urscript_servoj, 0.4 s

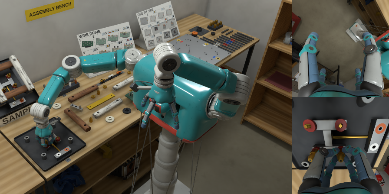R joints 70 56 -83 68 -87 71 161, 546 -378 48, 0 0 -100, 71 70 0, 13, tips 0 -12 123, 14 0 123, 0 15 122, -13 0 122. L joints 139 53 -102 59 -47 116 -54, 433 237 576, 1 0 -100, 0 -100 0, 126, tips 0 73 123, 73 0 123, 0 -73 123, -73 0 123. Torso joints 517. Base. Camera 1040 700 1240, -59 -52 -62, -69 72 6
servoj([1.2240, 0.9779, -1.4476, 1.1930, -1.5193, 1.2379, 2.8127]) # right
rq_move(228) # right
set_thumb([0.000, -0.012, 0.123]) # right
set_index([0.014, 0.000, 0.123]) # right
set_middle([0.000, 0.015, 0.122]) # right
set_ring([-0.013, 0.000, 0.122]) # right
servoj([2.4343, 0.9322, -1.7763, 1.0313, -0.8123, 2.0163, -0.9434]) # left
rq_move(0) # left
set_thumb([0.000, 0.073, 0.123]) # left
set_index([0.073, 0.000, 0.123]) # left
set_middle([0.000, -0.073, 0.123]) # left
set_ring([-0.073, 0.000, 0.123]) # left
set_torso([0.517])
set_base([0.000, 0.000, 0.0000])

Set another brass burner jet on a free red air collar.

servoj([1.2224, 0.9783, -1.4490, 1.1935, -1.5231, 1.2330, 2.8121]) # right
rq_move(210) # right
set_thumb([0.000, -0.017, 0.123]) # right
set_index([0.019, 0.000, 0.123]) # right
set_middle([0.000, 0.019, 0.123]) # right
set_ring([-0.018, 0.000, 0.123]) # right
set_base([0.000, 0.000, 0.0002])
